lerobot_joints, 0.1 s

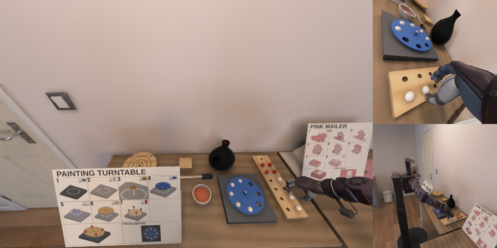R joints 17 87 -52 75 143 -42 -86, 366 -482 63, 0 0 -100, 77 64 0, 33, tips 12 17 104, 20 62 106, 6 62 105, -9 34 55, -18 34 49. Torso joints 730. Base. Camera 136 -7 643, 78 -2 -62, -3 -100 0
{"j1.pos": 16.6, "j2.pos": 86.8, "j3.pos": -51.6, "j4.pos": 75.4, "j5.pos": 143.1, "j6.pos": -42.5, "j7.pos": -86.4, "grip.pos": 41, "thumb_x.pos": 12.2, "thumb_y.pos": 16.8, "thumb_z.pos": 104.3, "index_x.pos": 20.0, "index_y.pos": 62.4, "index_z.pos": 105.7, "middle_x.pos": 5.5, "middle_y.pos": 62.5, "middle_z.pos": 105.2, "ring_x.pos": -8.5, "ring_y.pos": 34.3, "ring_z.pos": 54.7, "little_x.pos": -18.2, "little_y.pos": 33.6, "little_z.pos": 49.4, "t1.pos": 729.8, "forward.pos": 0.0, "left.pos": 0.0, "turn_left.pos": 0.0}

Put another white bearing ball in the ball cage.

{"j1.pos": 16.5, "j2.pos": 85.9, "j3.pos": -51.7, "j4.pos": 74.5, "j5.pos": 142.7, "j6.pos": -42.3, "j7.pos": -86.9, "grip.pos": 41, "thumb_x.pos": 12.2, "thumb_y.pos": 16.9, "thumb_z.pos": 104.3, "index_x.pos": 20.0, "index_y.pos": 63.1, "index_z.pos": 105.7, "middle_x.pos": 5.5, "middle_y.pos": 62.5, "middle_z.pos": 105.2, "ring_x.pos": -8.5, "ring_y.pos": 34.4, "ring_z.pos": 54.8, "little_x.pos": -18.0, "little_y.pos": 33.6, "little_z.pos": 49.4, "t1.pos": 729.8, "forward.pos": 0.0, "left.pos": 0.0, "turn_left.pos": 0.0}
